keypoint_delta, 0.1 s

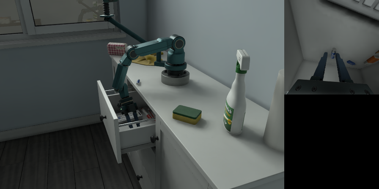R -49 669 984, 29 85 -45, 84 0 54, 28. Camera 1264, -1 43 90, 100 3 0

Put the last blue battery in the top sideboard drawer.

R494488498499505507500503506
